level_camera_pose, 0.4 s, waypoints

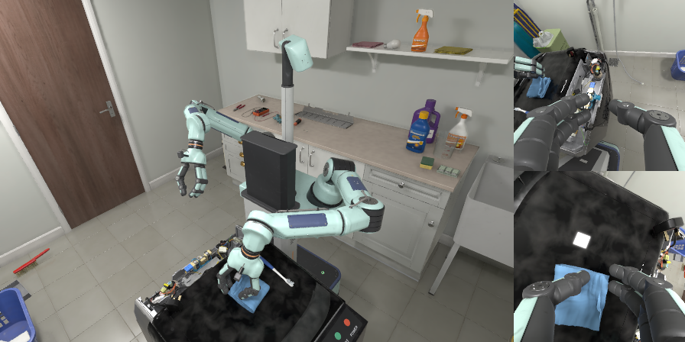R -121 837 588, -34 94 -6, -87 -29 40, 31, tips 0 -27 176, 15 26 178, -15 26 178. L -316 680 937, -17 79 -59, -88 15 44, 30, tips 0 27 176, 15 -25 178, -15 -26 178. Camera 1869, -3 54 84, 100 6 0
R470709397466594494413471540031t500500500i500500500m500500500 L421670484483579441412515544030t500500500i500500500m500500500

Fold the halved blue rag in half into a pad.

R469712397465594495414470541031 Lt500500501
